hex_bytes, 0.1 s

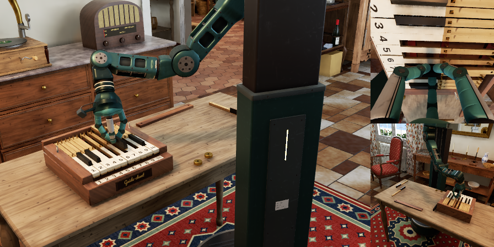R -252 565 1198, 4 100 6, -21 -5 98, 12, tips 0 -13 151, 10 5 151, -16 9 153. Base. Camera 680, -1 40 92, 100 3 0

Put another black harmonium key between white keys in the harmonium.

8017FF826800800800FFF800800800800800800800800800800800800
